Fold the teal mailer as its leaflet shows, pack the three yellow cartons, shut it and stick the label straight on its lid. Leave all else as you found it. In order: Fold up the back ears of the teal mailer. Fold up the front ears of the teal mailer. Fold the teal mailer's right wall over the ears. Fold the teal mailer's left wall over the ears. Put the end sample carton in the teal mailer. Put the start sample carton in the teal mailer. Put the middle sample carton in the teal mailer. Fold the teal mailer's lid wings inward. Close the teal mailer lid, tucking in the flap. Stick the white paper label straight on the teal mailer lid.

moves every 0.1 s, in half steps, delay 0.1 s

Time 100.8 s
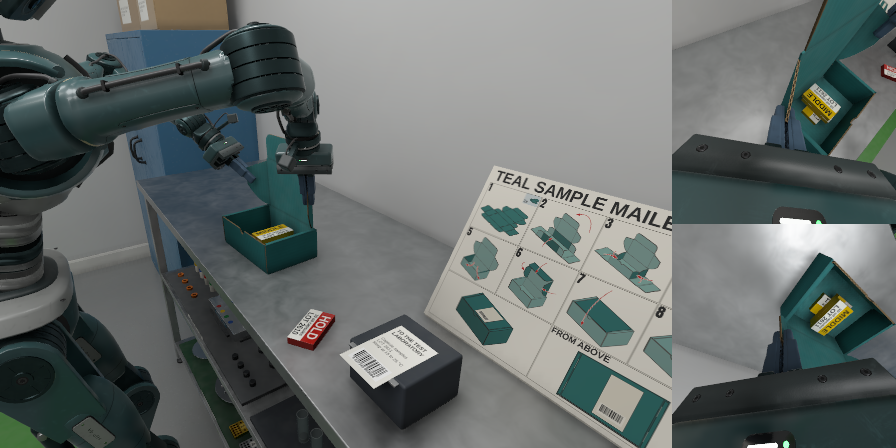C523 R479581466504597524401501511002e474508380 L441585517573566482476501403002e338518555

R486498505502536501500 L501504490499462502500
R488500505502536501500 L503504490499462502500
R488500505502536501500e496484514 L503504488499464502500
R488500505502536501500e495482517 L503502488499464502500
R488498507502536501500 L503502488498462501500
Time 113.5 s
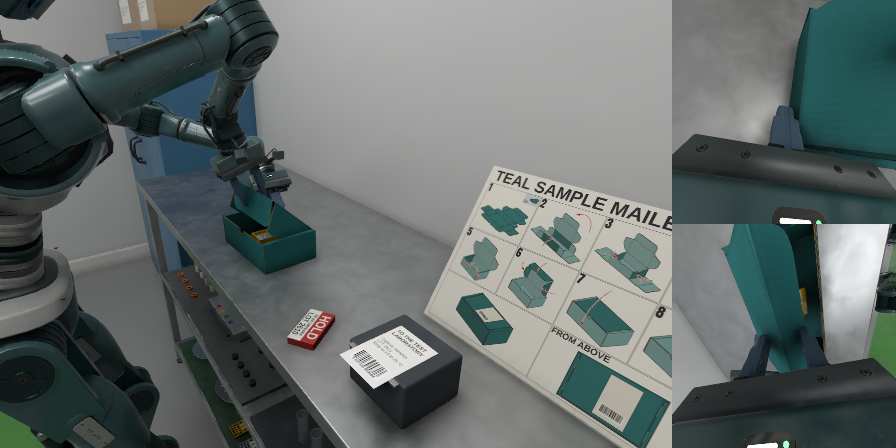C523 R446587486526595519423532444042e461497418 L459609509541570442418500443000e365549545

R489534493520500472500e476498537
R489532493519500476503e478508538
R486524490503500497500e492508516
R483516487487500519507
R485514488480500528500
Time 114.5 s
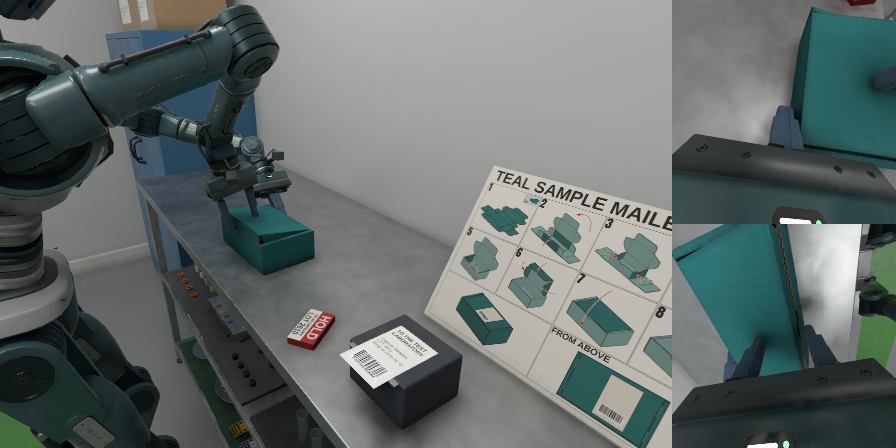C523 R440599481514599509420517443055e461501421 L459610509541571442418500443000e365549545

R501518498486500521500
R501516498491500512500
R501514498
R502512499
hold
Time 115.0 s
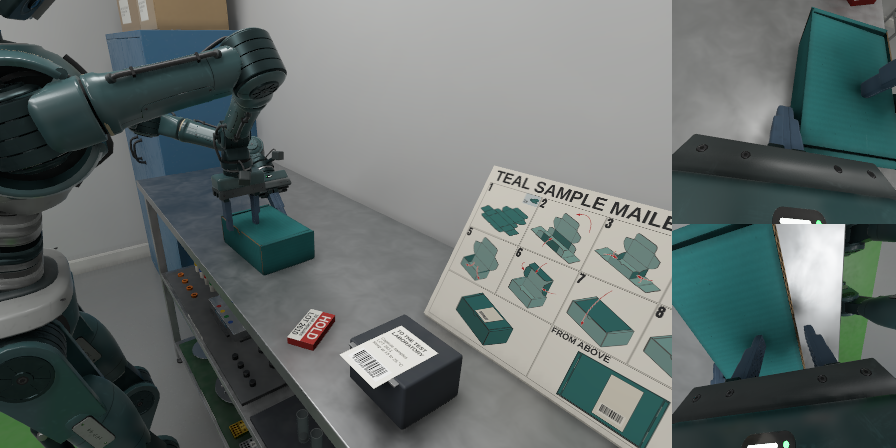C523 R439601481501600500419501442055e463509421 L459609509541571442418500442000e365549545

hold
R502474494 L490478524500490500500
R506438485498500501475 L478452546500480500500
R525428467 L465434553500476500500
R544446450e520462431 L458436543502478501500
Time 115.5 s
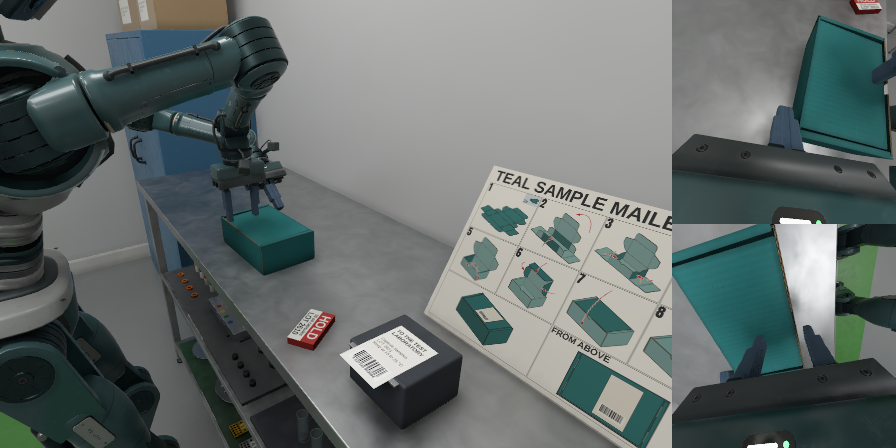C523 R440593479501600500419500442048e464505418 L456603515546571446424500435000e360546548

R557462441e520470425 L466454526510488509500
R562468438500498500500 L477474508518502517500
R562472436 L484484500524508521500e522452502
R557474439 L483486495525508521500
R535484462 L481486493525508521500
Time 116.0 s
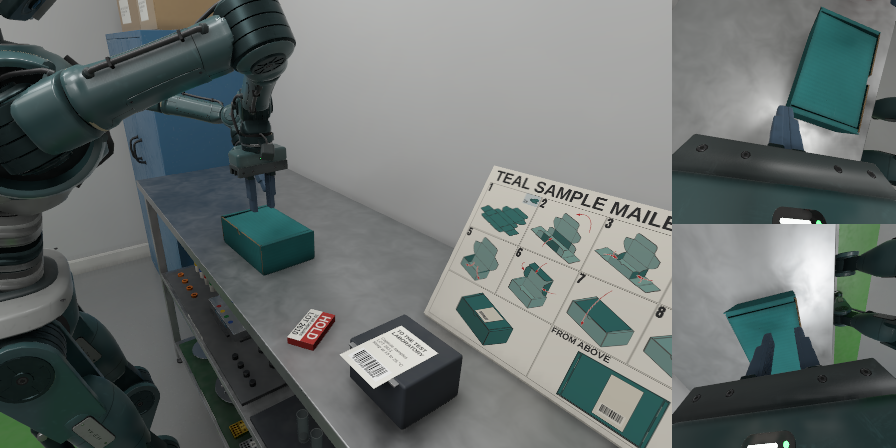C523 R456583462500600500419500441030e469498396 L448593520539583460427501432000e353533553

L480488491523510523500
L479488492523510523500
R499500502 L479488492525510521500
L480486491525508521500
L482486491522508520500
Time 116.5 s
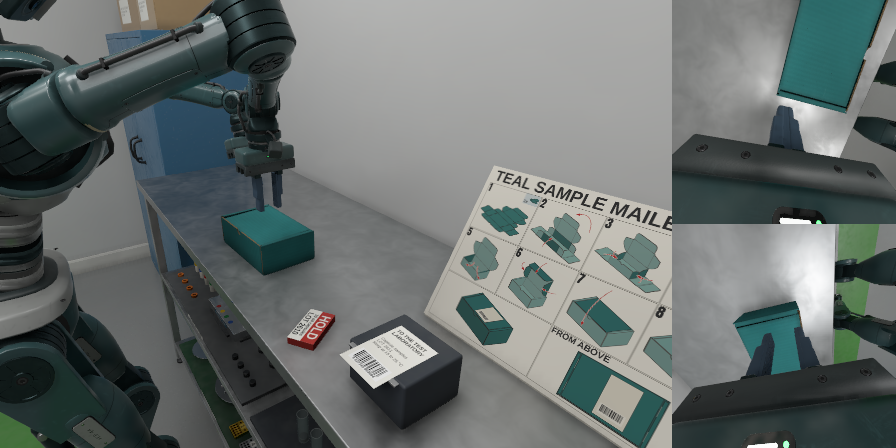C523 R459581459500600500419500441030e470498390 L442589518518596478421501439000e361523551

L489492495513506512500
hold
hold
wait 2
R498500501
R495502505501500502500
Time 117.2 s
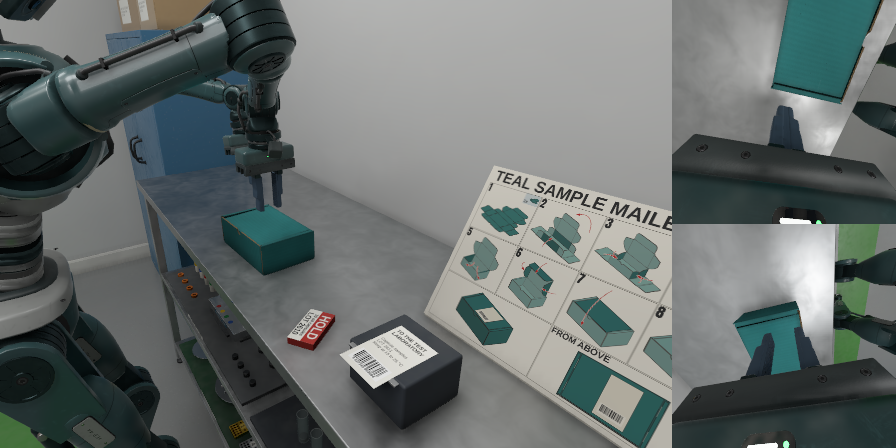C523 R459581459500600500419500441030e470498390 L440588517510598486419500441000e365520549

R487502509503498505500
R482500514503498505500
R475500518504498507500e507518506
R469500523506498510500e509526504
R464500526509498513500e509530506
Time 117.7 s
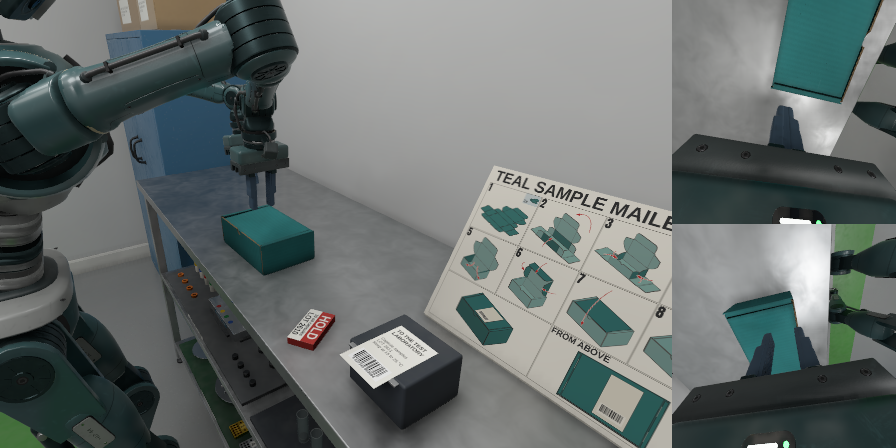C523 R454581463495600503420498440030e471500392 L440588517511598486419500441000e365520549

R457498530509498515500e509532506
R450494532510498515500e508536508
R447490536512498518500e508542508
R445486535513498520500e509546506
R443482537515500522500e509554504
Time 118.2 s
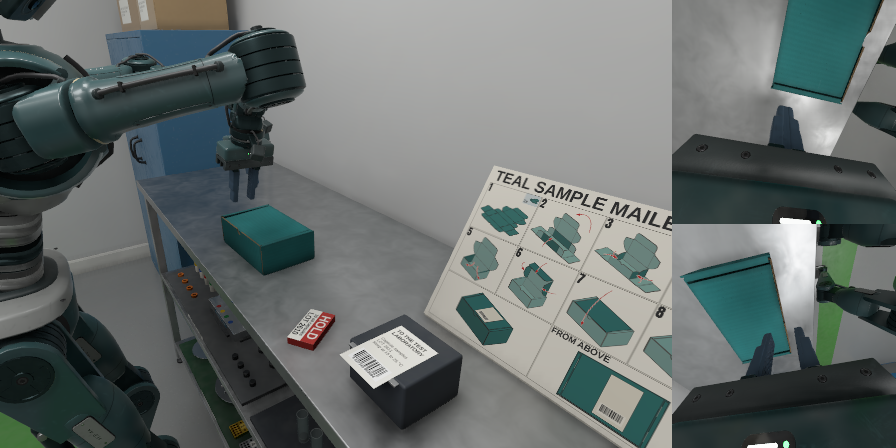C523 R441580472480597512422492437030e473509394 L440588517511598486419500441000e365520549

R443476537516500525500e507558504
R445470537516502527500e503558505
R447464538517504529500e501562504 Le502498499
R452458535517504531500e499568504
R458452533519506532500e496570501
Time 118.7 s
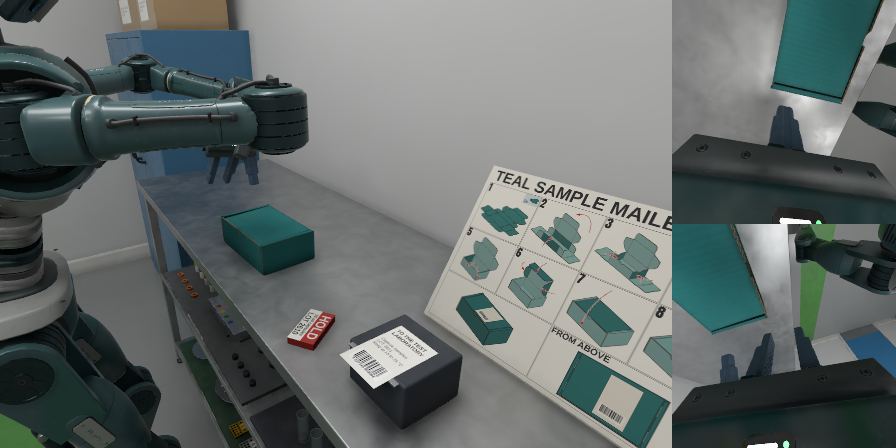C523 R426571482457586527425482437030e474525396 L440587517510598486419500441000e365520549

R468450529518508534500e492576498
R479444525519512536500e489574493
R490442522519514536500e487574488
R504440518519516538500e481576487
R519440513517518538500e475580485
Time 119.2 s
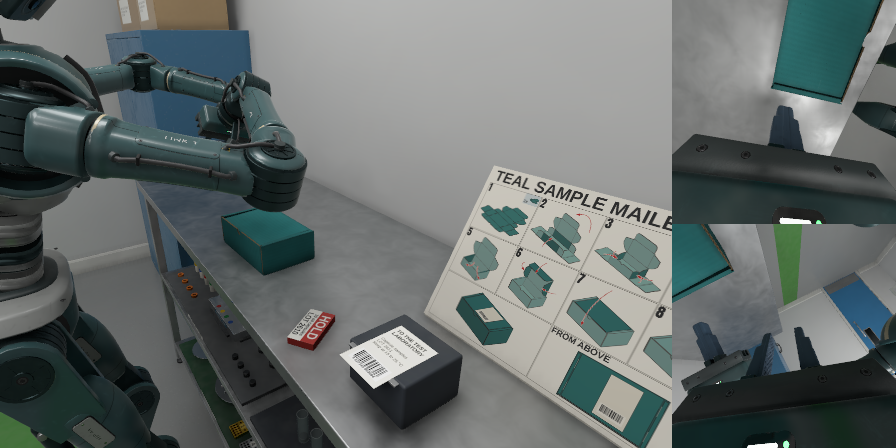C523 R419556489436562546427468440030e472544394 L440588517510598486419500441000e365519549

R536446505517520538500e472578482
R550452499517524539500e467578475
R565458490514526541500e462576471
R575466482512528540500e456574470
R583478474513530538500e451570466
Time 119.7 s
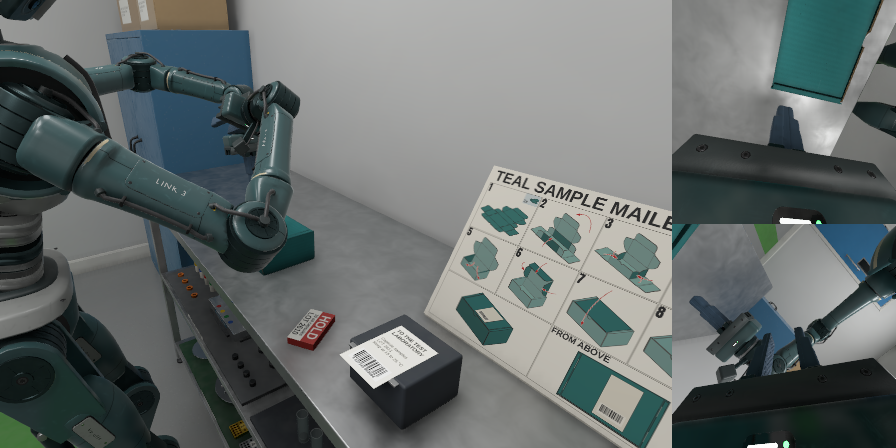C523 R432542488431528567430449449030e464566389 L440588517511598486419500441000e365519549

R592490464510532540500e446568463
R597500453510534540500e442564462
R599512445508536541500e435562462
R598522435506538541500e429556463
R596532426504540540500e426550460
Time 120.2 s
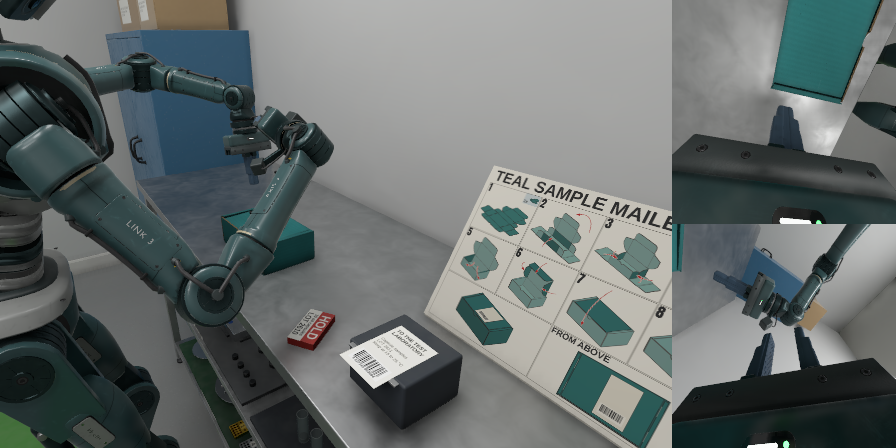C523 R459542476452497588440428465030e448584379 L440588517511598486419500441000e365519549

R593542415504540540500e424544459
R587552405502540540500e421540461
R581560395501542537500e419532460
R574566385499542537500e418524460
R562570376497542534500e418518460
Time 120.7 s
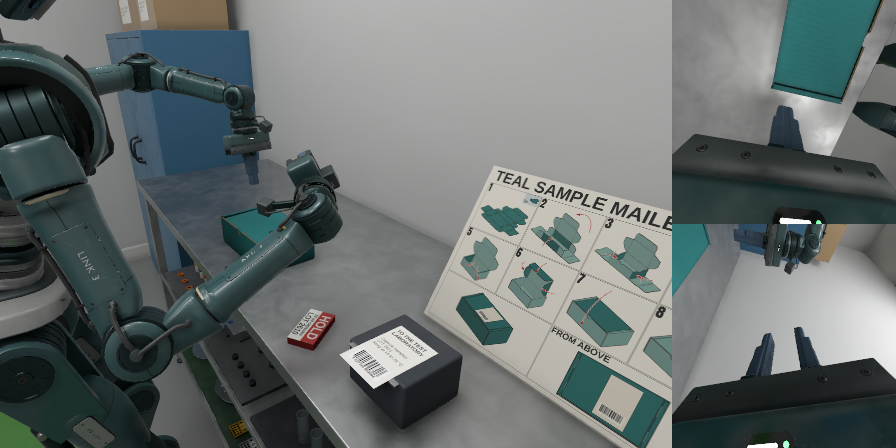C523 R483556450493485599462409483030e427595367 L440588517510598486419500441000e365519549

R549570370496540532500e419512460
R539568368494540530500e421504461
R527564364493540527500e425498462
R517560366491538525500e429494465
R506552367490536522500e432490468
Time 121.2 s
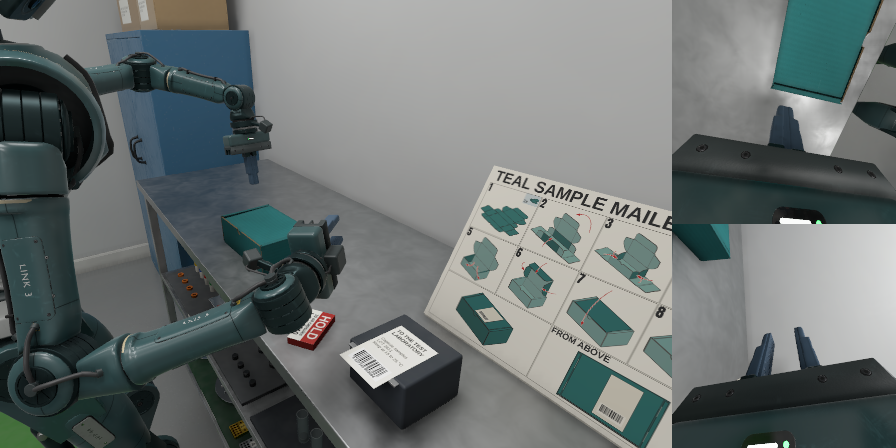C523 R494575413534494594487401499030e405598356 L440588517511598486419500441000e365519549

R499546369491534520500e436486469
R491538376491532518500e441484472
R487530383490530516500e444482475
R482522394490526514500
R480516402491524512500
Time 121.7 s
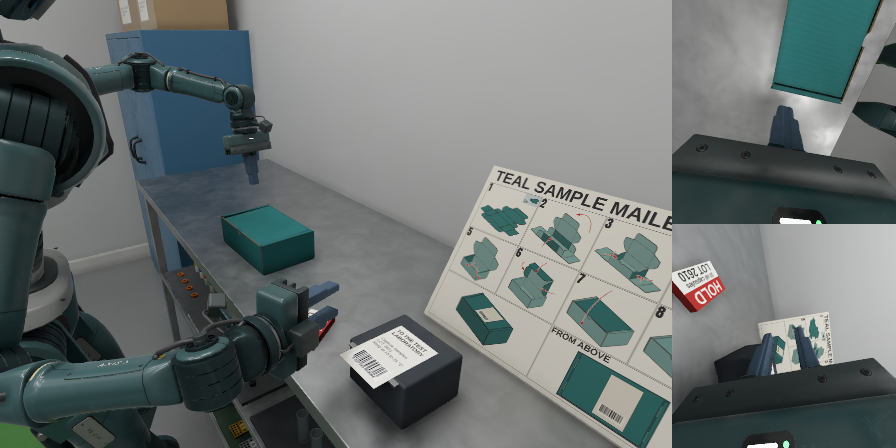C523 R493586378560511579506401509030e388593347 L440588517511598486419500441000e365519549

R480512412491522510500
R481508423492518508500
R482504433492516506500
R483502446494514507500
R486500459495510505500
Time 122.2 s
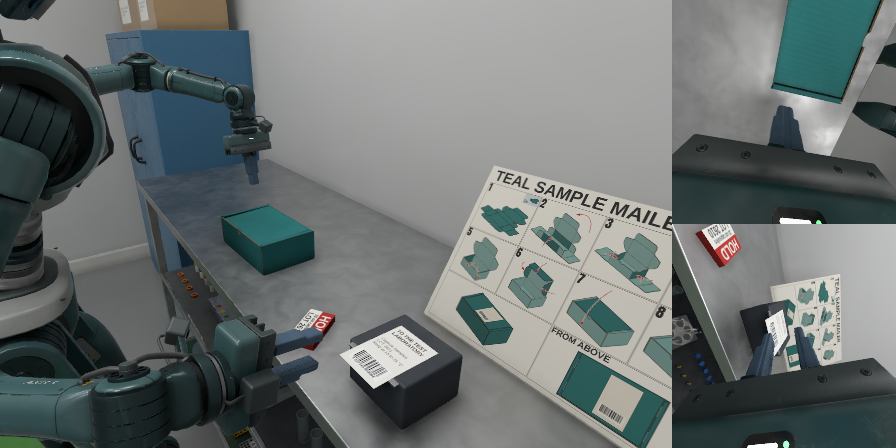C523 R487589356572523565517403515030e377588342 L440588517511598486419500441000e365519549

R492500469495508503500
R495500480
hold
hold
R505504503
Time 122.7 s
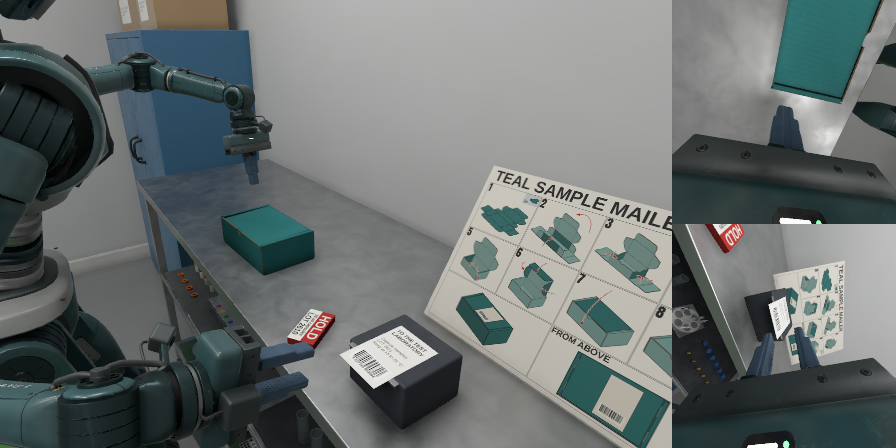C523 R485589350575526561520403516030e374586340 L440588517511598486419500441000e365519549

R526526517
R550548532501500498493
R564550540503500497500
R565538542503500495500e556528525
R553520535503500495495e546522520
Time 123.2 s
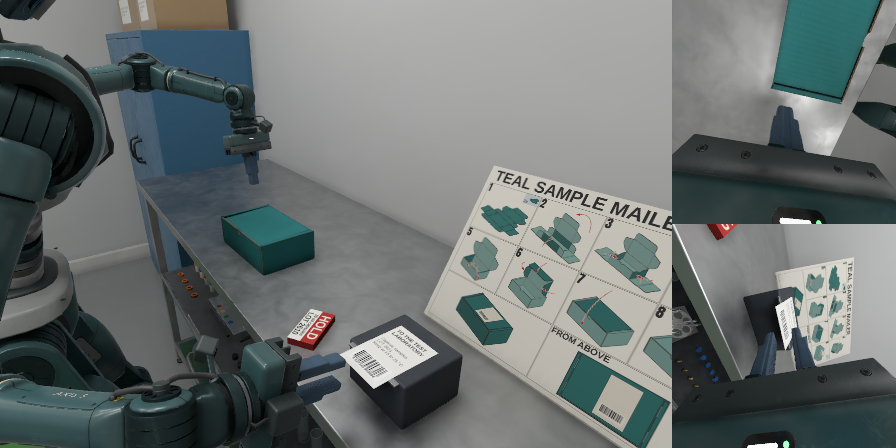C523 R497598357575523562518403515023e382590343 L440588517510598486419500441000e365519549

R539508527e534512513
R521502514
hold
hold
R498498499500500500493
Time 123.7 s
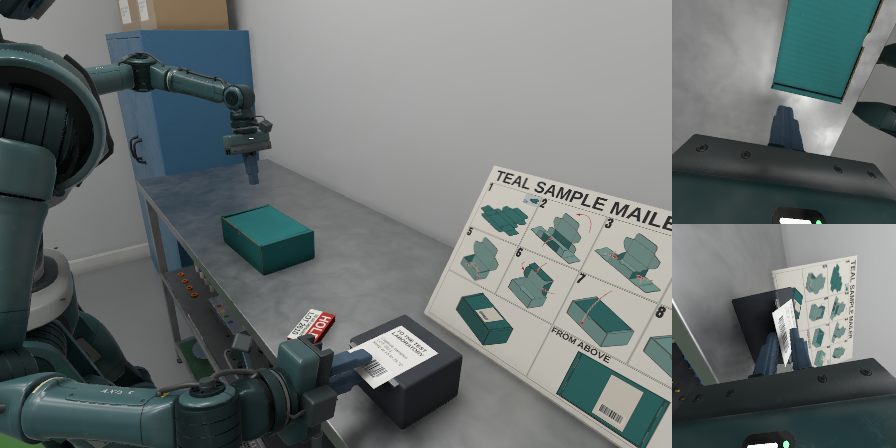C523 R504600362575521562516402514018e390593346 L440588517511598486419500441000e365519549

hold
R500500500500500500496
hold
R500500500500500500497
hold
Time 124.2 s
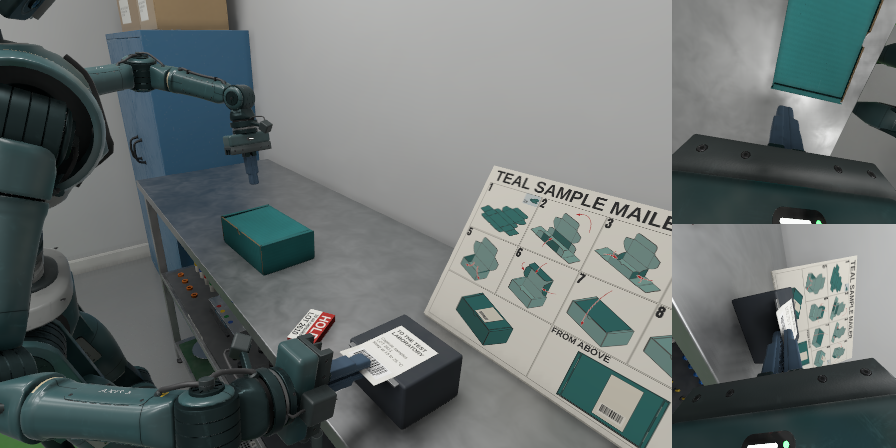C523 R504599362575521562516402513002e389593346 L440588517511598486419500441000e365519549

R498506499500500500500
Re491484471
Re485462438
R500504500e488452429
Re493448432
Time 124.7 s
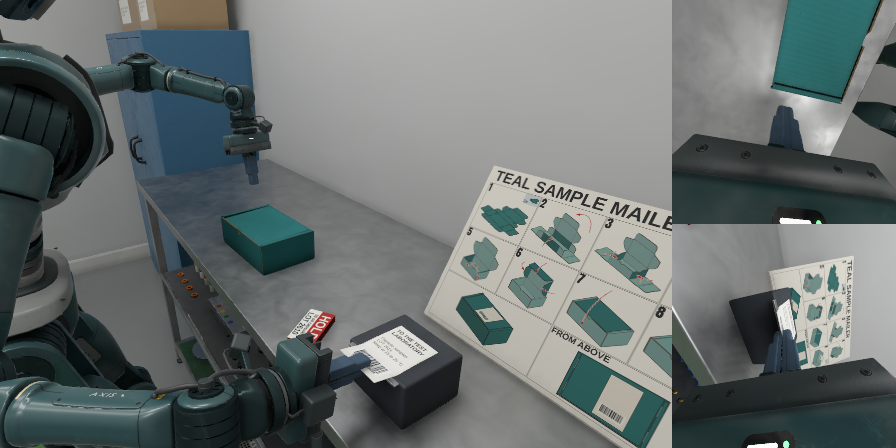C523 R504599362576520562515402512000e388590340 L440588517511598486419500441000e365519549

R499504502498498501500e500446438
Re505446443
Re507448448
R496486501498498499500e503456457
R490444497499498498500e493458465
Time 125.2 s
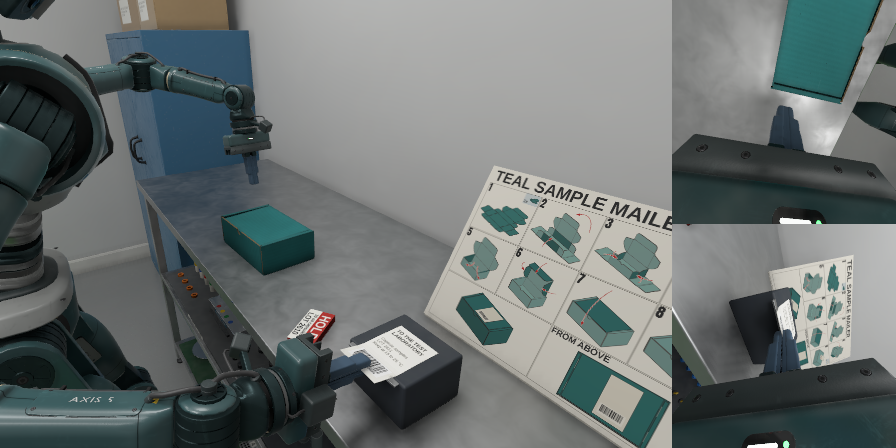C523 R504599361576520562516402512000e388576325 L440588517511598486419500441000e365519549

R480414505501498496500
R470420527
R466446551501498498500
R464478575501498498500
R460496591502498499500
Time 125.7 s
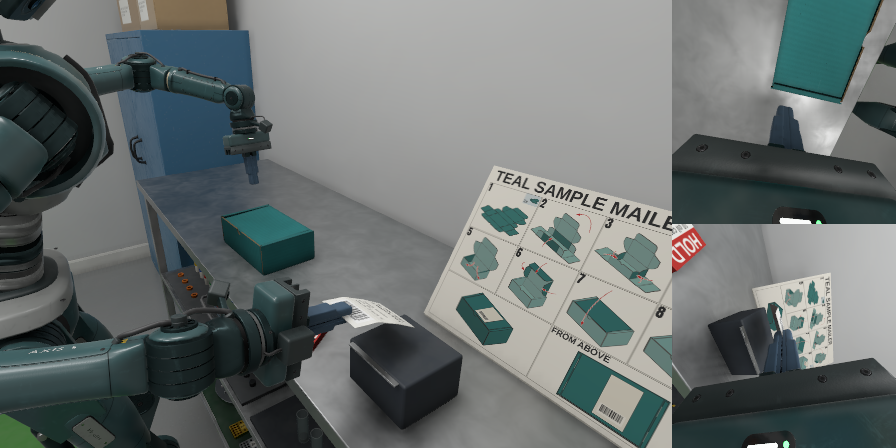C523 R497582369576518562514402512000e383565317 L440588517511598486419500441000e365519549

R457500594
R457502594500498500500
R459502595500496500500
R459502595e576456472
R459502595e591468483
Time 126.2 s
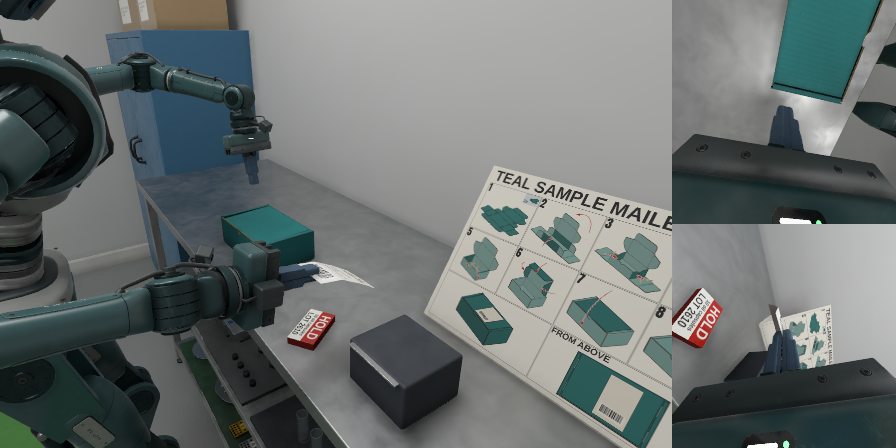C523 R485582395575517564513402511000e388555311 L440588517511598486419500441000e365519549

R459502593501500498500e602486496
R459500593502498499500e609504512
R461502587e596526527
R462504583e564556540
R462504581498500501500e530584551
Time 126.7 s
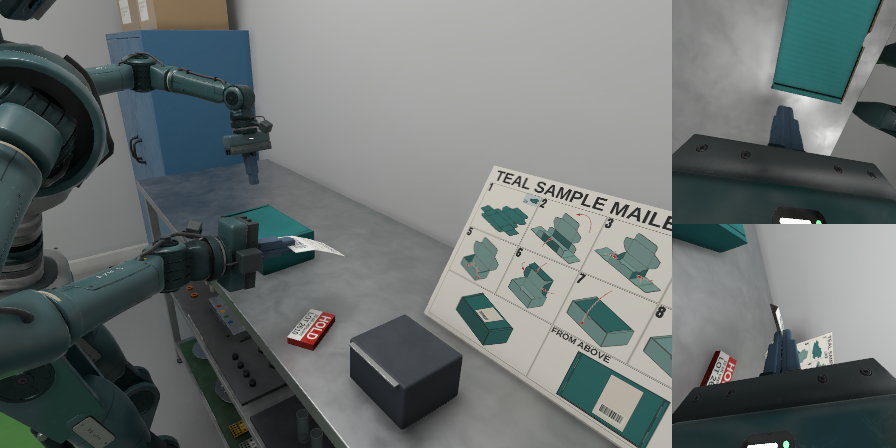C523 R474583420574516565512401511000e415554312 L440588517510598486419500441000e365519549

R461504587e507602566
R459504593e496606580
R459504595e489602588
R457506594 L503502495
R457506594500496500500 L514508479
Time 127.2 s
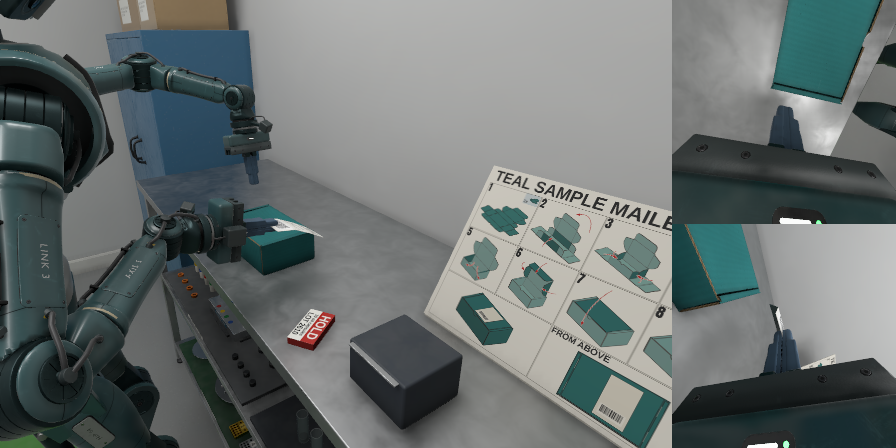C523 R463584445574517565513402512000e417581332 L440588517510598486419500441000e365519549

R458508590 L526512463
R456514588 L530514458
R453522583 L529514460
R457532569e480526567 L529514460
R472528542e499512537 L526514463
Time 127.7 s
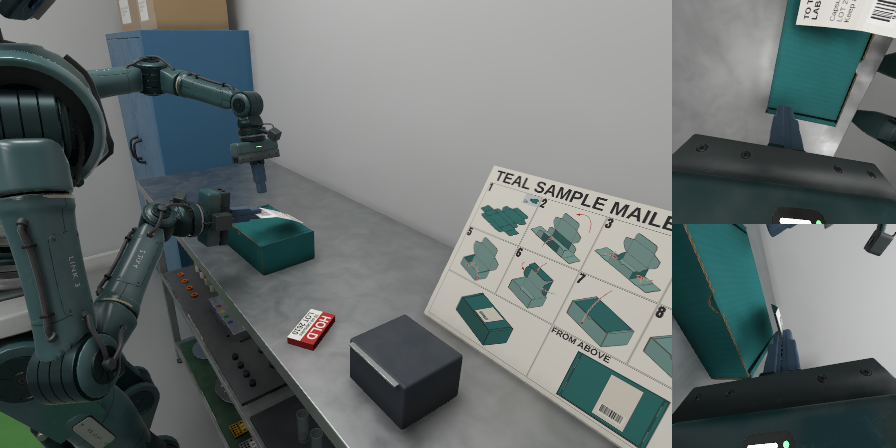C523 R451587470573517566512401512000e409598358 L447591507510598486419500441000e373521545

R490514514 L514508479
hold
hold
hold
hold
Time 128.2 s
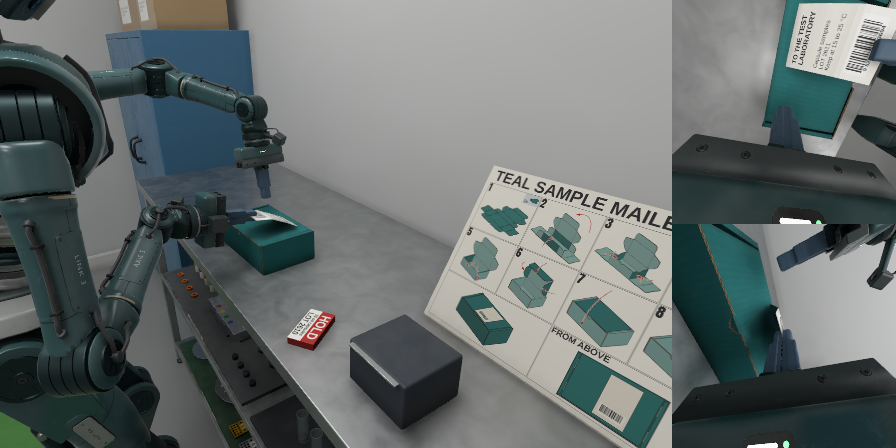C523 R448590473573517566513401512000e408600363 L450593503510598486419500441000e378522542

R495514503e511498499 L515506483
R490526506e521496499 L525510467500498500500
R493528504501500502500e520496501 L519508474
R495520505e514498502
R495510503e508498500
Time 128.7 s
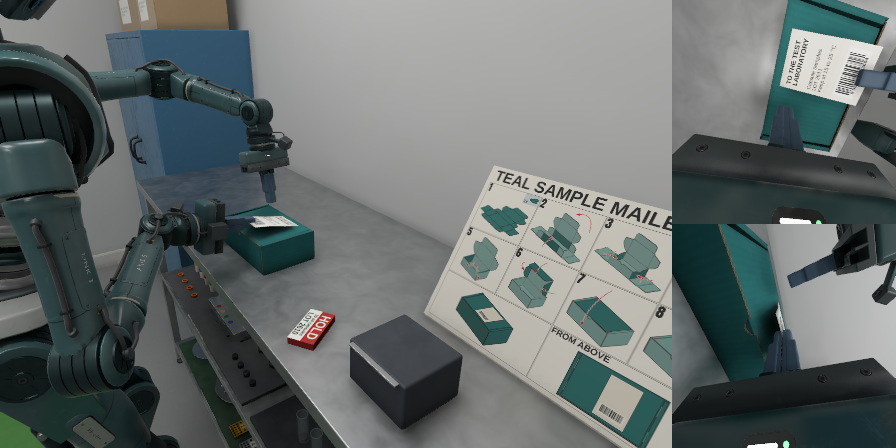C523 R447595474573518566513402511000e412599363 L454594499510598486420500441000e382523539

hold
hold
hold
R500502508 L521506468
R498502514500502500500 L541512438e553504454
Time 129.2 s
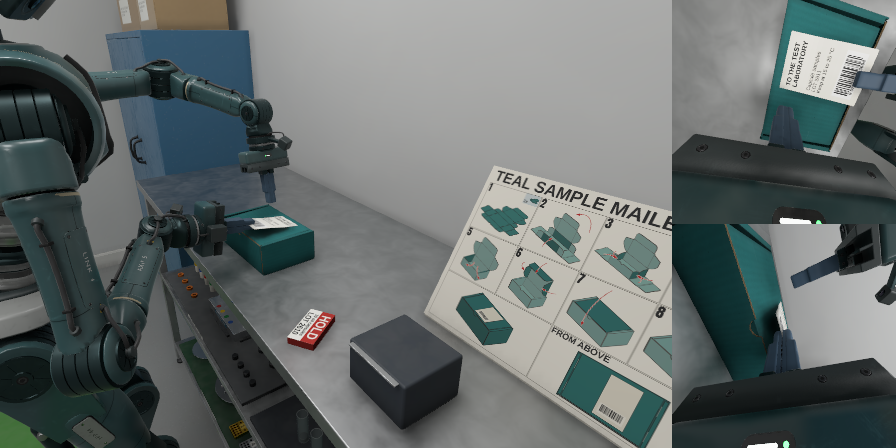C523 R446596474573518566513402511000e413599363 L454594498511598486420500440000e382523539

R500500508 L543524437
L533532455500502500500
L515536475
L504534491500500500500
Re518498503 L500520500
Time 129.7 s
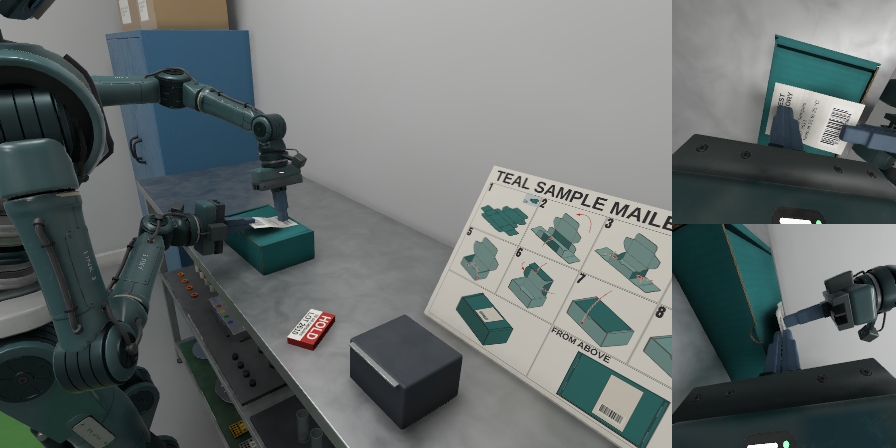C523 R446596476573518566514402511000e412599365 L462601486510598486419500441000e393527529

Re534494503
R499500502500500500510e540492504
R500498500e528494503
R500496500
R502494501
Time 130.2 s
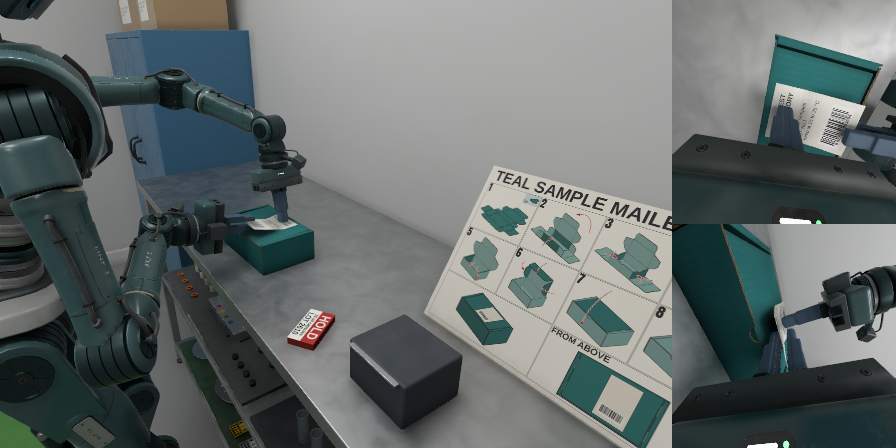C523 R446596476574518565513402511010e419598366 L462601486510598486419500441000e393528528

R500498500
R492500492
R482500483
R477500477e501496482
R476500479e514492485 L499514502
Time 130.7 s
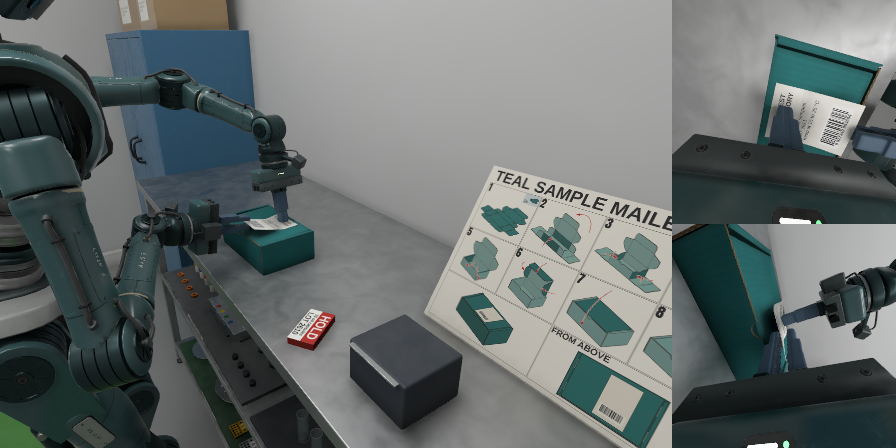C523 R443595473574518565514402511010e418598365 L462601486510598486419500441000e393528528

R485500486e515494491 L498498499
L493480496
L472476480
L449490464e485480519
L458516472e491494510
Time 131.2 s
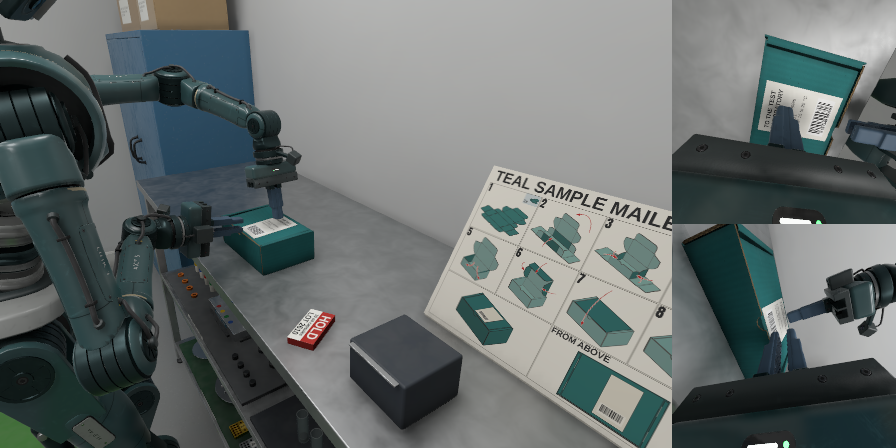C523 R440595471574518565514402512010e420597363 L458598483510598486419500441000e392526530

L484536490e500512500
L499532498
hold
L496498499
L491478496
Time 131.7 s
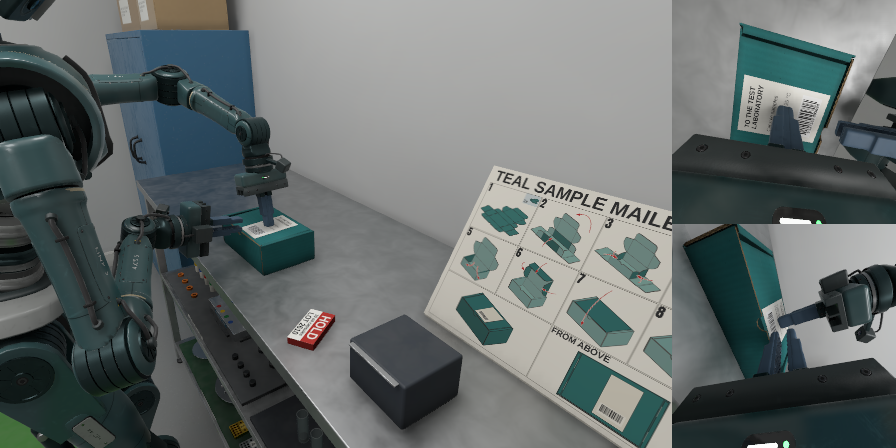C523 R440595471574518565513402511010e420597363 L454602480511598486419500441000e391526531

L474474481
L453488465
L462516471
L484538490
L498532499
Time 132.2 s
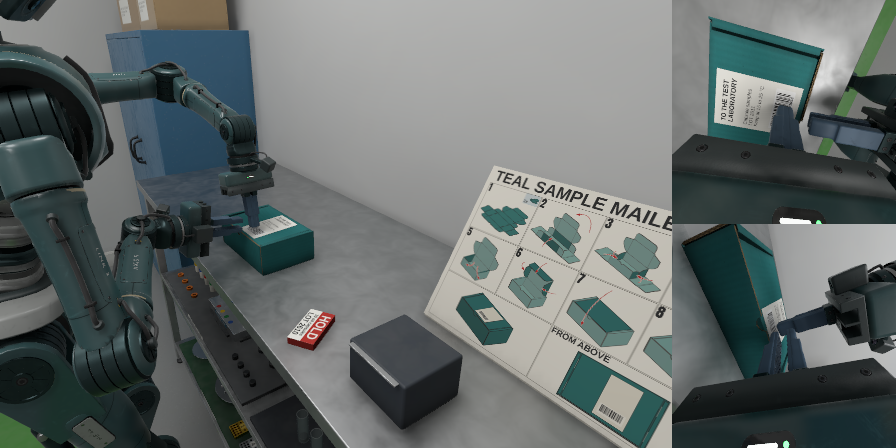C523 R440595471574518565514402511010e420597363 L446601474510598486419500441000e390524532

L502514501
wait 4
R502502501
hold
hold
L502496501e502492499
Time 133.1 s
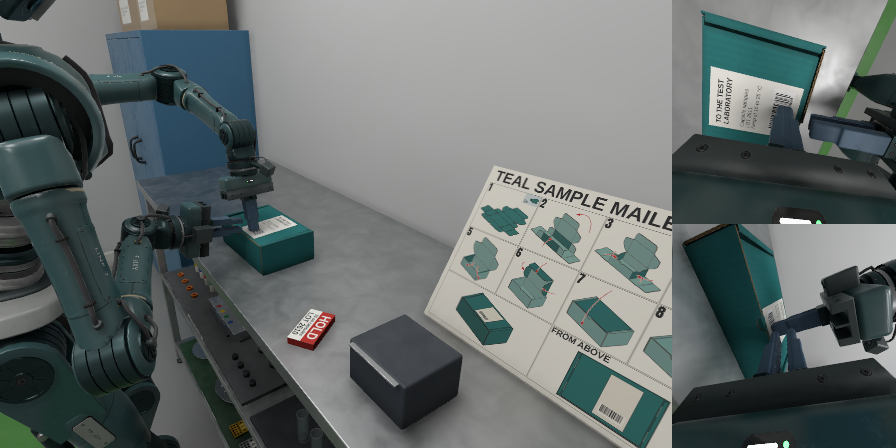C523 R440595471574518565513402511010e420597363 L446602474510599486419500441000e390526532

R507496498500502500500 L499474502500500500540e498476501
R527470476499512504500 L496444509501500498540
R550442453496522509540 L485430525500500500540
R567440441495528511500 L473444549500500500540
R576452437495530511500e519488497 L461466568500500500540
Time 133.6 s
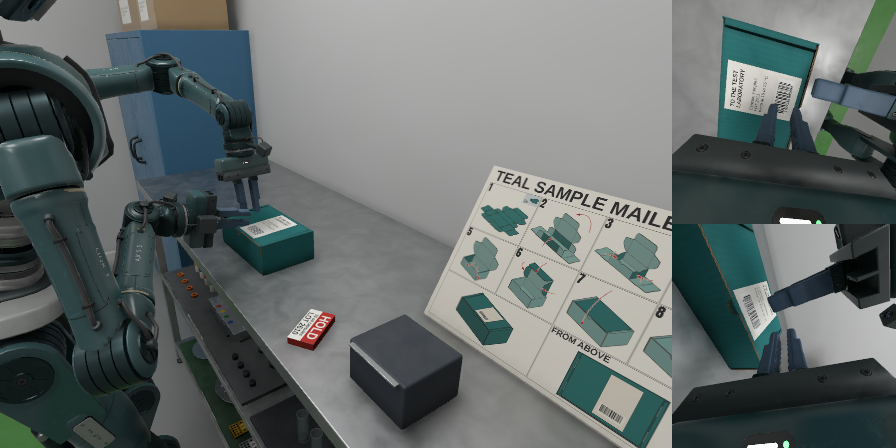C523 R448587464579522557519403512015e421597362 L444591478510599486419500441024e387519535

R583462435496530509500e526486494 L457476578500500500532
R584466433496530509500e528488495 L455478577
R586468434495530511500 L455478577
R578470440496526509500 L455476577
R547482463497516505500 L454478579e422490529
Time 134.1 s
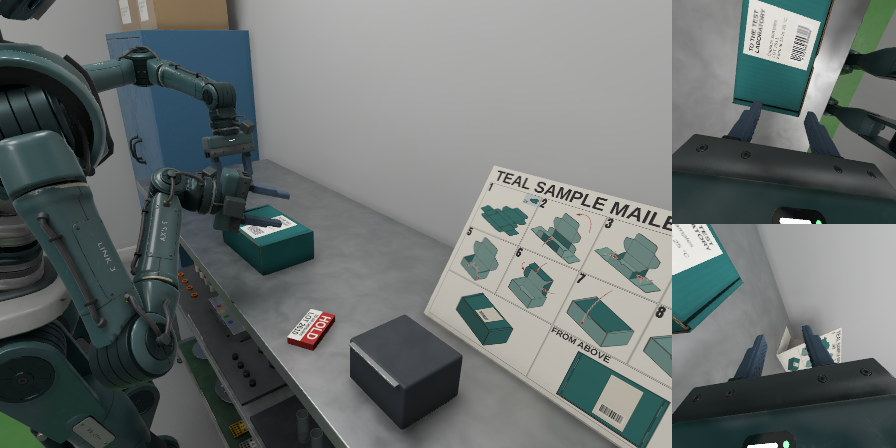C523 R471577446589533532532406509050e428594361 L432583499511598486419500441060e368515547

L458480572
R500500500500502500500 L474486543
L492496514
hold
hold
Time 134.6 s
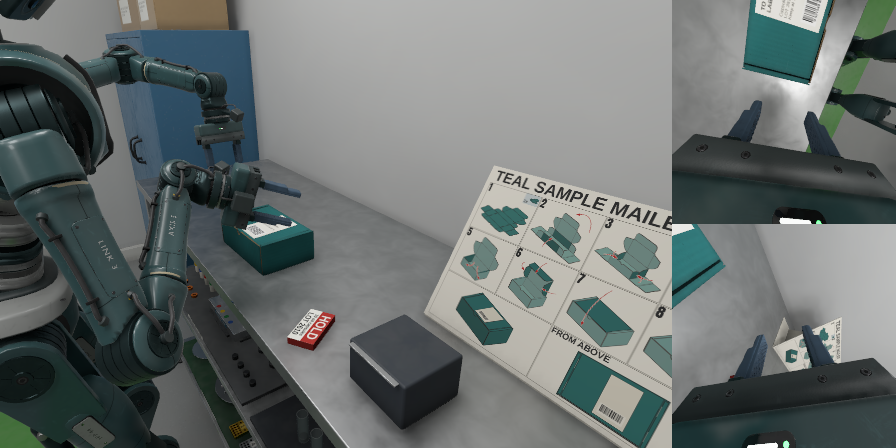C523 R475575443590535528534406508050e430593362 L425580511510598486419500441060e353514552

R500500500
hold
hold
hold
hold
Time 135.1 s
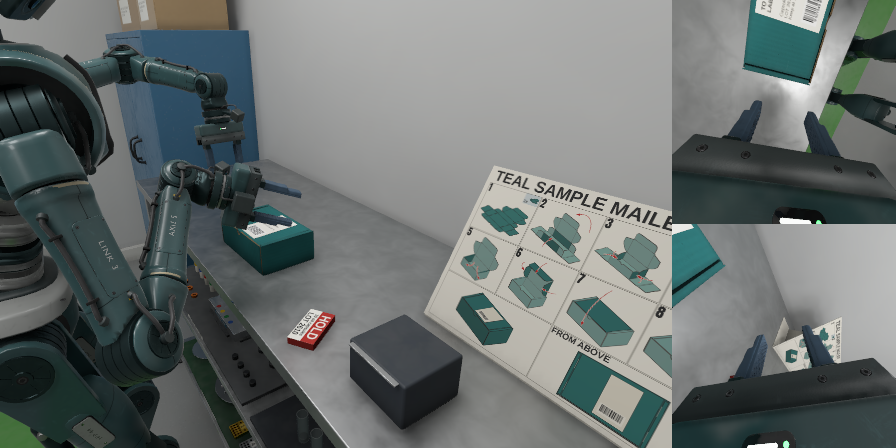C523 R475575443590535528534406508050e430593362 L425580511510599486419500441060e353514552

hold
hold
hold
hold
hold
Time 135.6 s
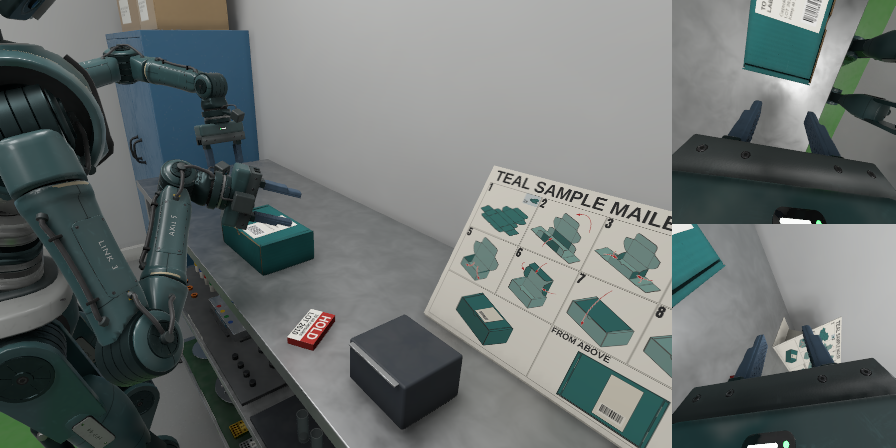C523 R475575443590535528534406508050e430593362 L425580511510599486419500441060e353514552

done
